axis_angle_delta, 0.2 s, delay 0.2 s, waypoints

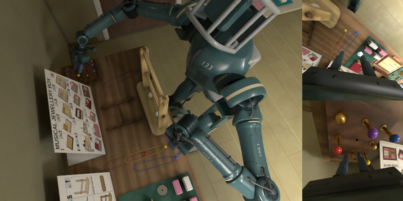R 652 -383 68, 44 23 -87, -46 89 0, 27. L 328 273 245, 14 5 -99, -35 94 0, 50. Base. Camera 474 436 1097, -14 -42 -90, -94 34 -2

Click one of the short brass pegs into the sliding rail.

right position: 0.4 0.3 -0.9; rotation: 0.55 -0.58 0.61 0.7
left position: 0.0 0.0 0.0; rotation: 0.50 -0.01 -0.86 0.4
base: 0.0 0.0 0.0
